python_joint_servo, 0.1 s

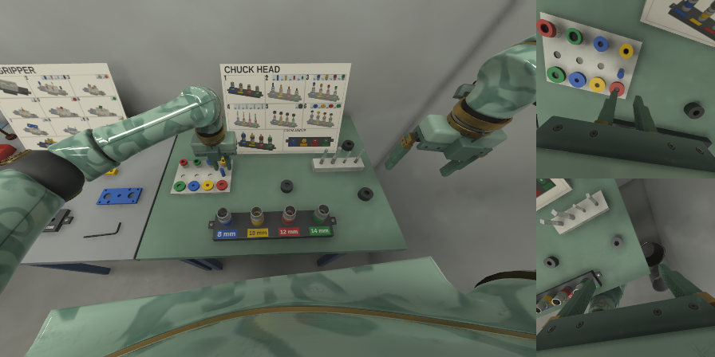R joints 112 88 -101 131 -125 115 -158, 322 -377 216, 0 -1 -100, -28 -96 1, 110. L joints 73 24 -77 92 109 -117 101, 474 90 97, 0 0 -100, -6 -100 0, 29. Torso joints 378. Base. Camera 122 -9 542, 54 -7 -84, -12 -99 0
right.servo_j([1.952, 1.530, -1.768, 2.293, -2.179, 2.010, -2.760])
right.gripper.move(0.110)
left.servo_j([1.275, 0.411, -1.339, 1.611, 1.904, -2.036, 1.763])
left.gripper.move(0.029)
torso.move(0.378)
base.move(0.000, 0.000, 0.000)

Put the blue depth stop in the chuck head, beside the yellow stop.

right.servo_j([1.951, 1.530, -1.768, 2.293, -2.179, 2.011, -2.760])
left.servo_j([1.242, 0.402, -1.311, 1.511, 1.834, -1.995, 1.652])
